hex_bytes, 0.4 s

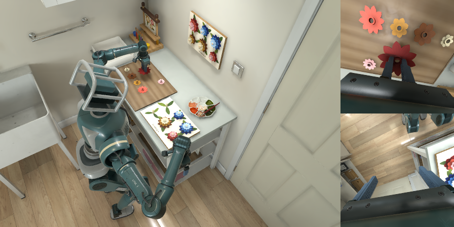R 75 1153 581, -1 100 0, -40 -1 92, 110. L -171 1230 1400, 0 100 0, -55 -1 84, 21. Base. Camera 1335, 2 78 62, 100 -2 0

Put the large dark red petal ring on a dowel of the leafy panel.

8008008008008008000008363348107FE8007D0DAE800800800
